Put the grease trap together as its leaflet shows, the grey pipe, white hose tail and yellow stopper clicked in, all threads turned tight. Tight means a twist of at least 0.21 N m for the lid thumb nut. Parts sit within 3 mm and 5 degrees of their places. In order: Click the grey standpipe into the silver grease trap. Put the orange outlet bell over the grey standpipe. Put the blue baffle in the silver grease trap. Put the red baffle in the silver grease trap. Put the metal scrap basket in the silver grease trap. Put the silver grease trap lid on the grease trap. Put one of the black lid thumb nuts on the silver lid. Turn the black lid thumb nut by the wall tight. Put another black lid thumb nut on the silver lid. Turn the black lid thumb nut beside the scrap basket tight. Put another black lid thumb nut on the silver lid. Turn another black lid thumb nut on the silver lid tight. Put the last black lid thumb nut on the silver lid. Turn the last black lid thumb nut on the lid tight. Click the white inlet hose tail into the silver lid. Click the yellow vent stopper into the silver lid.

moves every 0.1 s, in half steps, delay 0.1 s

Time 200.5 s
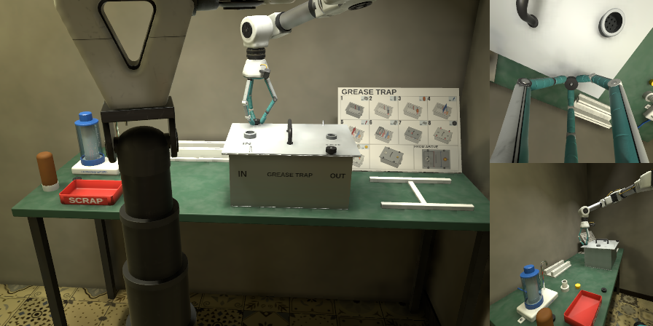C522 R506601588500600500403500523022t500483699i515509699m484508699e565498528

R499496498500550500500t500499500i500501500m499500500
Rt500499500i501501500m499501500
R499496498500498500500t500498500i501501500m499501500
R499496498500456500500t500498500i502501500m498501500
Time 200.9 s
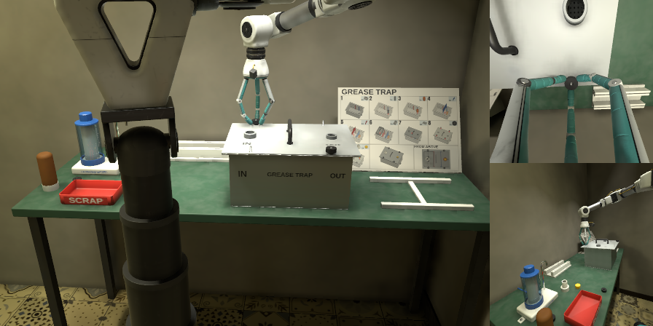C522 R506601588500600500420500560026t500481699i517509699m483509700e565498528

R499498498501410498500t500498500i502501500e500500500
R499498498501378498500i502502500m498501500
R497498497500366500500t500499500m499501500
R497498495500364500500t500499500i501501500m499501500e500500500
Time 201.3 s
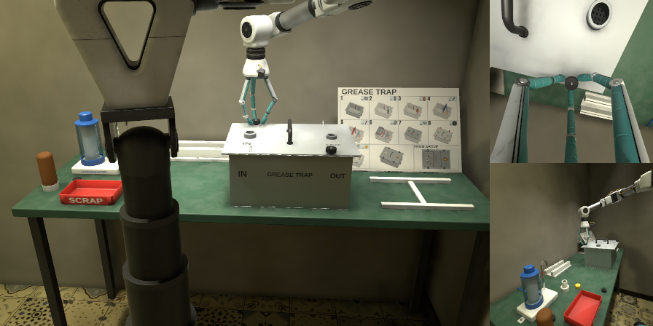C522 R506601588500600500401500513031t500478699i519511700m480510700e565498528

R499498496500362500500
R499496498500362500500
R499496498500362500500
R499498498500362500500e500502500
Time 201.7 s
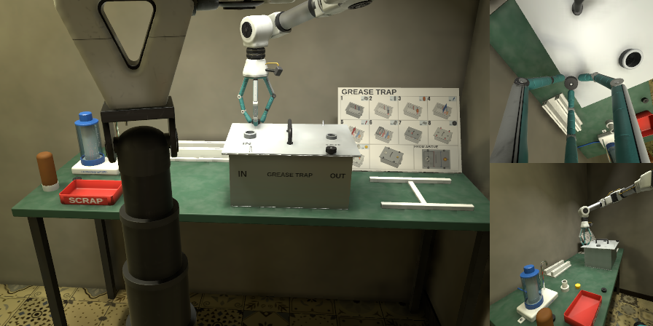C522 R506601588500600500423500437033t500477699i520512700m480511700e565498528

R499498498500362500500
R499496498502362501500
R499496498500362500500e500500500
R499498498500362500500t500499501
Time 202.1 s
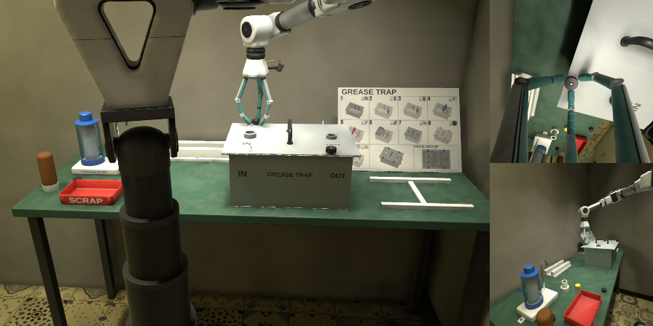C522 R506601588500600500484500401033t500477699i520512700m480511700e565498528

R499496498500362500500
R497498497500362500500
R499498498502362501500e500498500
R499498498502362501500
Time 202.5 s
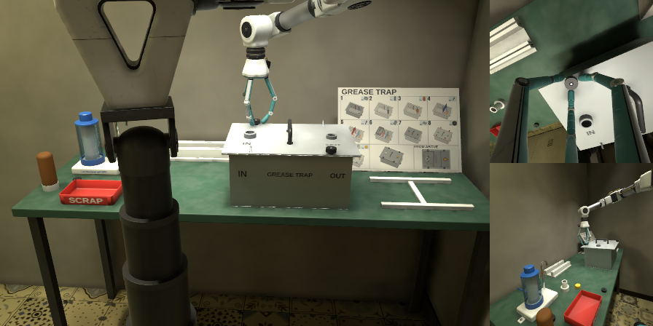C522 R506601588500600499561500421034t500476700i520512700m480511700e565498528

R499496498502362501500
R499498496500362500500
R499496498500362500500
R499496498500362500500
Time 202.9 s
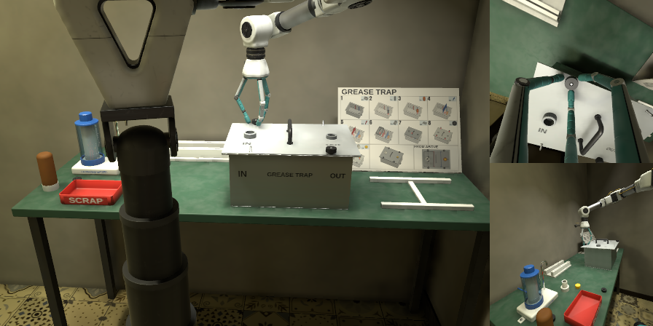C522 R506601588500600500600500491034t500476700i520512700m480511700e565497528

R499496498500362500500e497498503
R499498498500362500500
R499498498500370500500t500504500i498498500m503499500
R499498498500408500500t500507500i496497500m505497500
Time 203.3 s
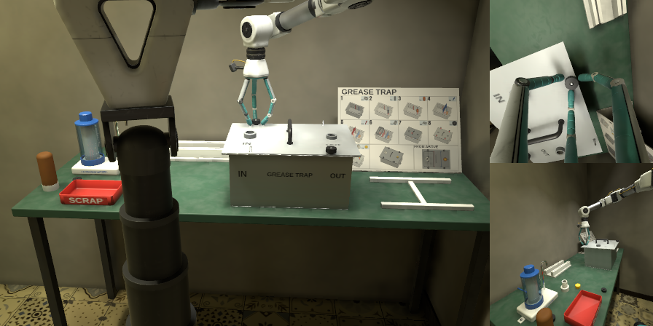C522 R506601588500600500567500574033t500477700i520512700m480511700e565497528

R499498498500452500500i496497500m505497500
Rt500506500i495498500m505497500
Rt500503499i498499499m503499499
Rt500509497i491494497m511495496
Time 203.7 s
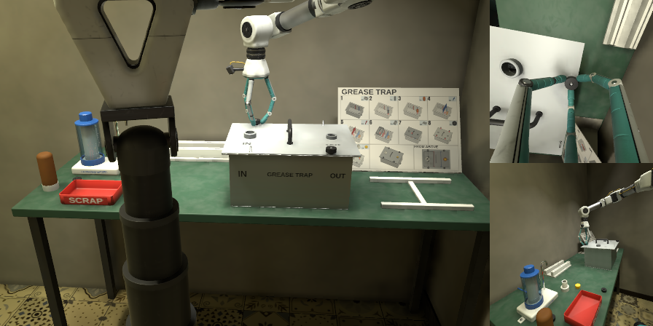C522 R506601588500600500542500591024t500482701i516510700m483509700e565497528

Rt500515494i484490493m519490492
R499496498t500519493i479487491m522488490
R499496498501506498500m522488491
R499496498501544498500t500517494
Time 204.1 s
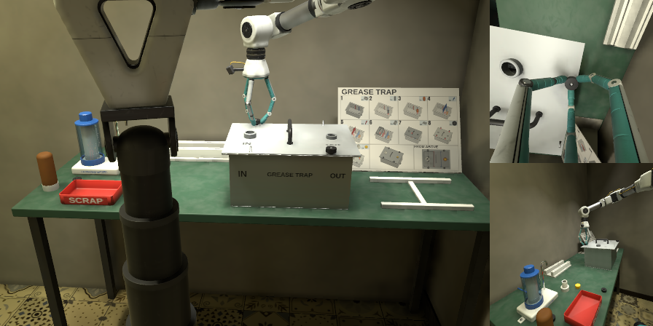C522 R506601588500600500542500591021t500484699i515509699m485508699e565497528

R499496498500588500500
R499496498502620501500e502496499
R498496499502632501500
R498496499500634500500i479490492m519486492
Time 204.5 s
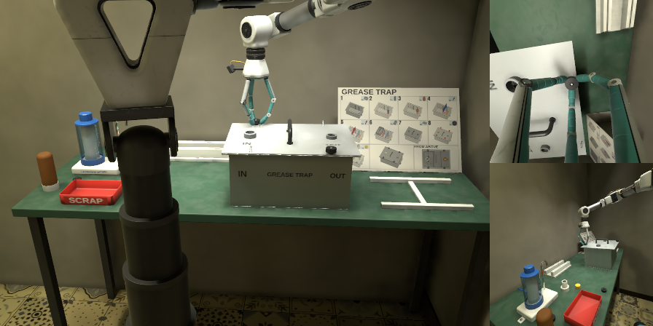C522 R506602588500600500574500567021t500484699i516508699m486509699e565497528

R498496499500636500500
R499496498500636500500
R499496498500636500500
R499496498500636500500e500498500
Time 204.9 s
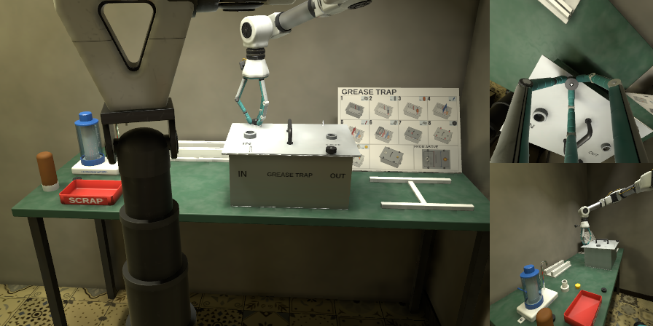C522 R506601588500600500600500493021t500483699i515509699m485509699e565497528

R499496498500636500500
R499496498501636498500
R499496498501636498500
R499496496500636500500
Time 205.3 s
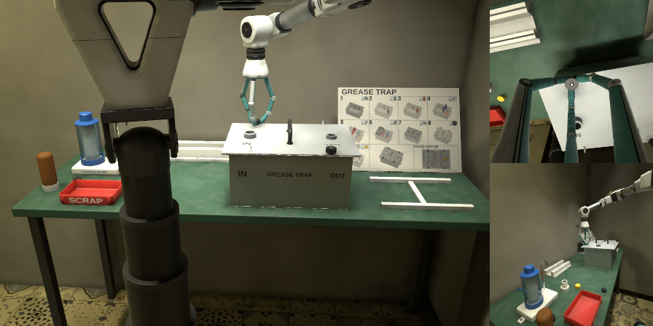C522 R506602588500600500564500423021t500484699i515509699m485509699e565497528

R499496496500636500500e500500500
R499496496500636500500
R499496496500628500500
R499496496500590500500i478491491m519484491
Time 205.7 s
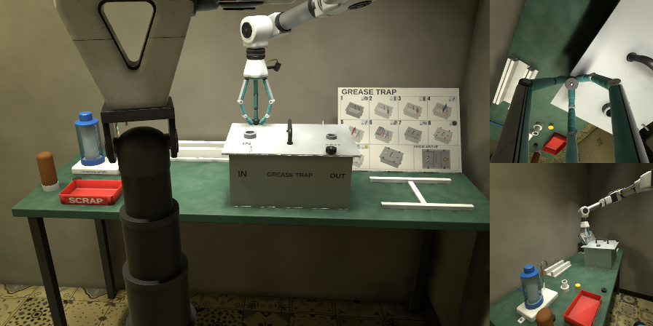C522 R506602588500600500488500401021t500484699i516508699m486510699e565497528

R499496496500548500500
Ri476494491m516482491
hold
hold
